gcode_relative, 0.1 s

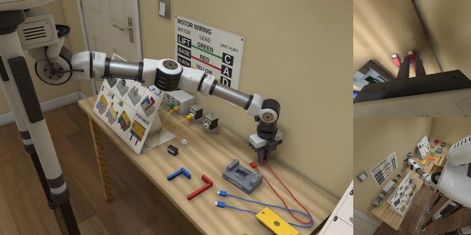R 783 -459 24, 10 -1 -100, 95 -29 10, 15. Base. Camera 10 -909 766, 52 65 -55, 78 -62 0

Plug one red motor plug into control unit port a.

G91 G1 X-2.4 Y12.5 Z14.3 A0.1 B1.3 C1.7 S0.0
